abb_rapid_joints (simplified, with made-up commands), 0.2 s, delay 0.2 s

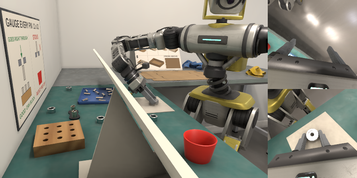R joints 62 71 -83 123 -62 70 -86, 253 -166 822, -41 57 -71, 81 58 0, 42. L joints 37 106 -31 112 105 -92 13, 303 463 960, 0 0 -100, 0 100 0, 110. Torso joints 331. Base. Camera 882 324 1096, -69 -67 -28, -70 71 3
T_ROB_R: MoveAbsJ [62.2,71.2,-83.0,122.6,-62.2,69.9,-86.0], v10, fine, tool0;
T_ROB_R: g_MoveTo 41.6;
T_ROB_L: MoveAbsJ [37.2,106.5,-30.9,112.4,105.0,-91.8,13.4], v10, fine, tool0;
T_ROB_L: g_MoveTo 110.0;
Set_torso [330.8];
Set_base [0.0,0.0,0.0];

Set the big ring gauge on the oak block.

T_ROB_R: MoveAbsJ [67.2,78.3,-77.0,128.3,-56.8,67.7,-72.9], v300, fine, tool0;
T_ROB_R: g_MoveTo 31.6;
Set_base [0.1,0.0,0.0];
